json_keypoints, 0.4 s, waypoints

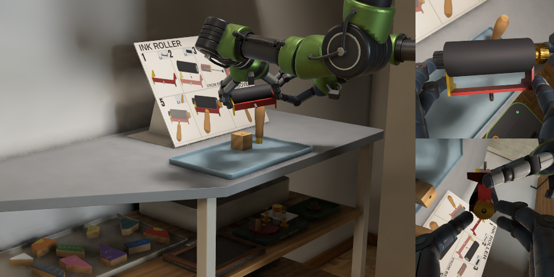R 509 -36 171, 61 78 -17, -26 39 89, 29, tips 0 -23 145, 12 22 146, -12 22 147. L 536 54 155, 38 -54 -75, -73 -67 11, 110, tips 0 69 146, 12 -66 147, -12 -51 147. Base. Camera -484 1368 473, 64 -73 -25, -75 -66 1
{"right": {"points": [436.3, -129.6, 190.6, 515.5, -45.9, 149.3, 503.1, -27.0, 192.2], "thumb": [0.0, -23.4, 145.2], "index": [11.5, 22.3, 146.3], "middle": [-11.5, 22.1, 146.7]}, "left": {"points": [490.6, 118.8, 245.0, 488.8, 9.8, 162.6, 584.2, 97.6, 147.8], "thumb": [0.0, 69.3, 145.6], "index": [11.5, -66.0, 147.4], "middle": [-11.5, -50.6, 146.9]}, "base": [0.0, 0.0, 0.000]}

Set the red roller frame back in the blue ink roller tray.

{"right": {"points": [438.0, -124.5, 190.7, 526.9, -46.5, 159.2, 496.5, -17.2, 182.8], "thumb": [0.0, -22.7, 145.1], "index": [11.5, 22.4, 146.3], "middle": [-11.5, 21.7, 146.6]}, "left": {"points": [490.4, 119.1, 245.7, 494.0, 14.9, 162.8, 578.6, 92.8, 149.5], "thumb": [0.0, 45.5, 149.9], "index": [11.5, -47.0, 150.4], "middle": [-11.5, -27.7, 145.6]}, "base": [0.1, 0.1, 0.000]}
